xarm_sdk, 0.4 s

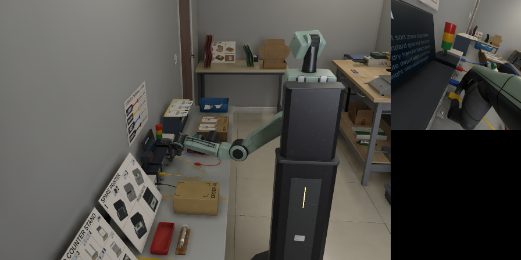R 339 720 31, 8 32 -94, 100 -2 8, 4, tips 23 39 129, 24 71 131, 8 54 76, -13 51 67. Base. Camera -1513 277 1059, 90 14 -40, 14 -99 -3
arm.set_servo_cartesian([338.6, 720.5, 30.9, 175.2, -18.6, 90.5])
arm.set_gripper_position(31)
arm.move_thumb(23.4, 39.0, 129.0)
arm.move_index(24.1, 70.5, 131.0)
arm.move_middle(7.8, 54.1, 76.1)
arm.move_ring(-13.4, 51.2, 67.0)
base.move(0.0, 0.0, 0.0)

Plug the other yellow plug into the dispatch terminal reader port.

arm.set_servo_cartesian([338.8, 727.2, 31.0, 175.4, -18.9, 90.6])
arm.set_gripper_position(0)
arm.move_thumb(25.7, 59.5, 117.9)
arm.move_index(28.3, 50.0, 118.0)
arm.move_middle(7.8, 53.4, 76.6)
arm.move_ring(-13.4, 51.3, 66.9)
